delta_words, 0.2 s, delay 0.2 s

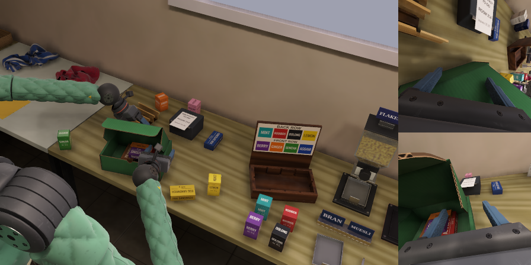R -91 1023 1137, 19 25 95, 98 2 -20, 81. L -180 1032 1271, 61 79 -3, 66 -52 -54, 100. Base. Camera 1143, 3 63 78, 100 -5 0

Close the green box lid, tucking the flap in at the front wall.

R left 2 up 2 near 10 tipaway 0 open 15 L right 0 tipaway 0
